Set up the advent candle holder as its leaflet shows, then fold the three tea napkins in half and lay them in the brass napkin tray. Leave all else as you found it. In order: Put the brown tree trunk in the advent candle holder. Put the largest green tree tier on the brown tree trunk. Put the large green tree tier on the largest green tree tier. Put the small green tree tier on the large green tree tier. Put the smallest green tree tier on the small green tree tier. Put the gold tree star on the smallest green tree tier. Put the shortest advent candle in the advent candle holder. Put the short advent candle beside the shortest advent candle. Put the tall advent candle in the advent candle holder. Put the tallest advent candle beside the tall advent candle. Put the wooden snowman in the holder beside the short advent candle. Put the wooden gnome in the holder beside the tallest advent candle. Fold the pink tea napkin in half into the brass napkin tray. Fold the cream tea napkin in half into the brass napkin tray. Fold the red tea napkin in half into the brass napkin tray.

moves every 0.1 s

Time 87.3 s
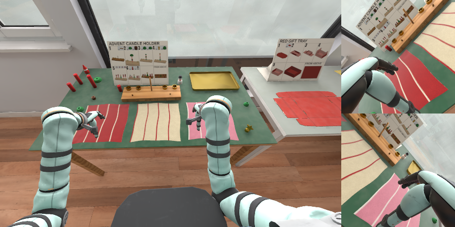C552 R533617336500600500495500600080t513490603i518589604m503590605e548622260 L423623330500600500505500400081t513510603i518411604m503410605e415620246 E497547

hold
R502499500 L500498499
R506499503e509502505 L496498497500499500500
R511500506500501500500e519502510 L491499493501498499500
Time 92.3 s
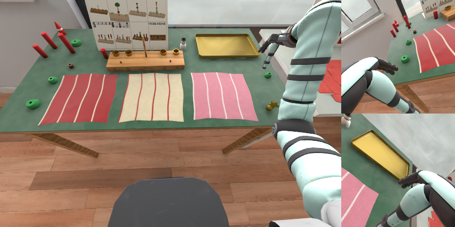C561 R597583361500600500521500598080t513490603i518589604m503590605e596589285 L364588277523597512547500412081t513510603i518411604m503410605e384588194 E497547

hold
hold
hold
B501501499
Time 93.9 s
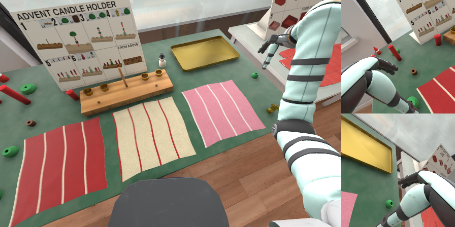C561 R597583361500600500521500598080t513490603i518589604m503590605e596589284 L364588277523597512547500412081t513510603i518411604m503410605e383588197 E497547

B522518476
B511510487
hold
hold
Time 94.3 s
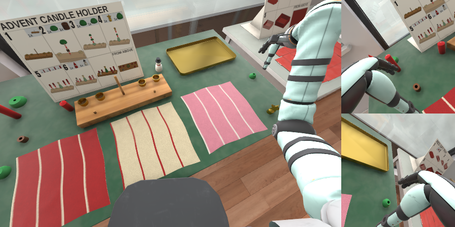C561 R597583361500600500521500598080t513490603i518589604m503590605e597589284 L365588277523597512547500412081t513510603i518411604m503410605e385588193 E497547

hold
hold
L499501502
hold
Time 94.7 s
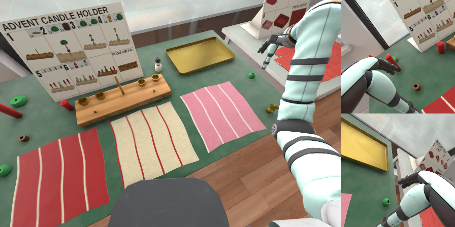C561 R597583361500600500521500598080t513490603i518589604m503590605e596589285 L364588277523597512547500412081t513510603i518411604m503410605e385588194 E497547

hold
hold
hold
hold
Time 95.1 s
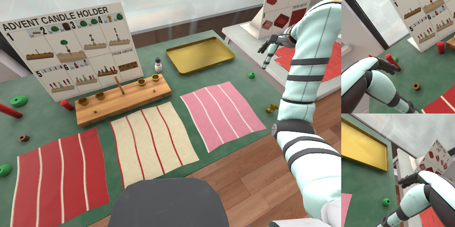C561 R597583361500600500521500598080t513490603i518589604m503590605e596589285 L364588277523597512547500412081t513510603i518411604m503410605e385588195 E497547

E506498
E528493
E560485
E592478
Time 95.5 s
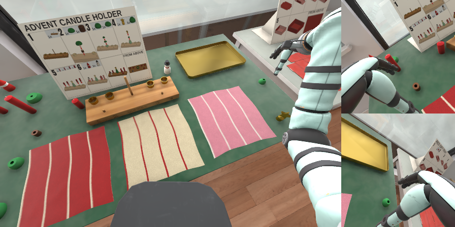C559 R609584351500600500531500595080t513490603i518589604m503590605e601589275 L369588291524597510537500407081t513510603i518411604m503410605e381588206 E503546

E614472
E621470
E611473
E586479
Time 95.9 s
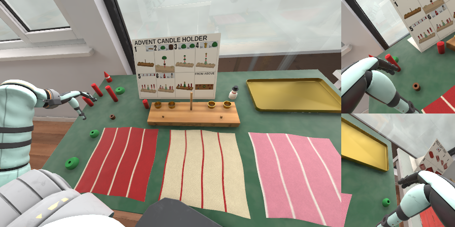C549 R653587284500600500572500569080t513490603i518589604m503590605e609592221 L413591345526597497489500401081t513510603i518411604m503410605e384591265 E532538

E551488
hold
hold
hold
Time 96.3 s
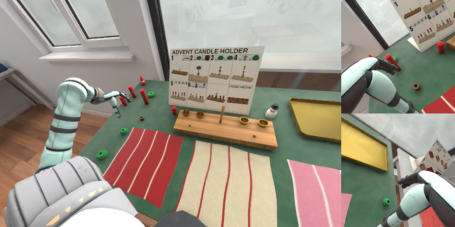C545 R660588257500600500583500555080t513490603i518589604m503590605e606594203 L434593358525597493472500404081t513510603i518411604m503410605e391593284 E542536

hold
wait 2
L500501500t500499500i500501500
L501503501500500499500t500493502i500505501m500503500
L502506503499501498500t500498501i500501501m500502500
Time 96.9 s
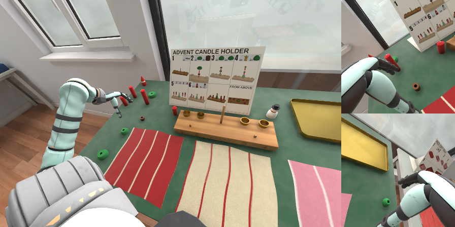C545 R660588257500600500583500555080t513490603i518589604m503590605e606594202 L435594359525597493472500404081t513510603i518412605m503410605e392594285 E542536

L503509505499501498500t500491502i500506501m500502500
L504512506499501497500t500480502i500513503m500506501
L505514506499501496500t500496500i500506500m500505500
L505515507499501496500m500505500
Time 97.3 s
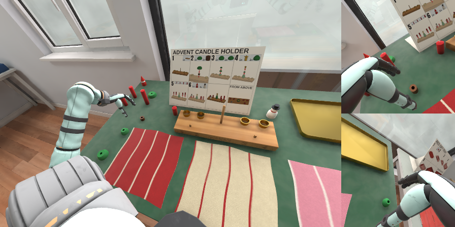C545 R660588257500600500583500555080t513490603i518589604m503590605e606594202 L437600362530595490470500405062t513494607i518423607m504416606e395597286 E542536

L504514508500501497500t500505498i500500499m500505500e514514505
L505514507500501497500i500502500m500505500e514514505
L505515507499501496500t500495500i500504500m500507500e513511504
L505515507499501496500t500491500m500510500e512510505
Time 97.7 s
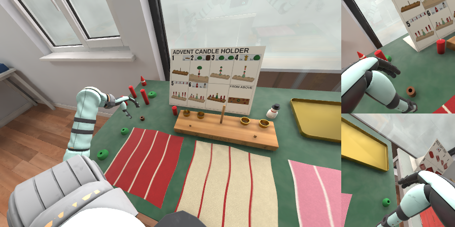C545 R660588257500600500583500555080t513490603i518589604m503590605e605594202 L439607366535593488468500405063t513499605i518424606m504422605e400603287 E542536

L505514507499501497500t500494500i500505500m500506500e512509505
L504512506499501497500t500492500m500505500e511508505
L503509505500501498500t500498500i500504500m500505500
L502507503500501499500t500497500i500503500m500505500
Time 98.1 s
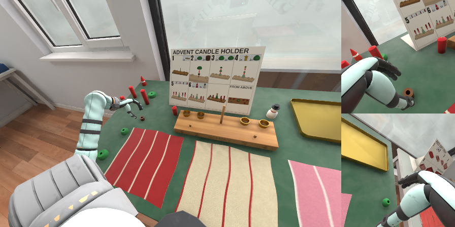C545 R660588256500600500583500555080t513490603i518589604m503590605e606594202 L441613369539591486466500406049t513490605i518429606m504430606e405606289 E542536

L502504502500500499500t500497500i500504500m500504500
L501501501500500499500i500504500
Li500502499m500502499
Lt501488498i500508499m500505499
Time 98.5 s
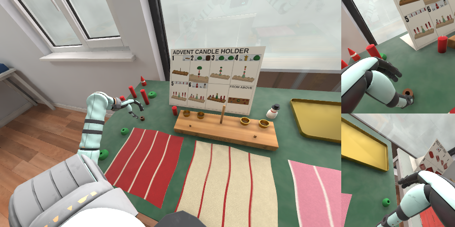C545 R659588256500600500583500555080t513490603i518589604m503590605e605594202 L442615370540591485466500406042t513488605i518433606m504434605e406607289 E542536

Lt500499500i500501500m500501500
Lm500499500
Li500498500
hold
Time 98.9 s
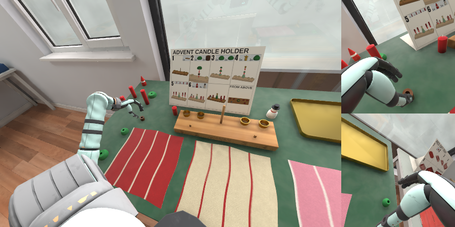C545 R660588256500600500583500555080t513490603i518589604m503590605e605594202 L442615370540591486466500406039t513486605i518435605m504434605e406607289 E542536

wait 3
L499498498
L499497498
hold
hold
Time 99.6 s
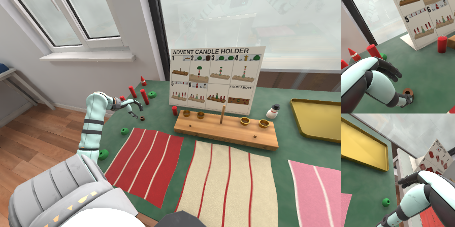C545 R660588256500600500583500555080t513490603i518589604m503590605e606594202 L442614369540591486466500406040t513487605i518435605m504434605e406607289 E542536

hold
L500498499e494495499
Le482485497
Le475477496
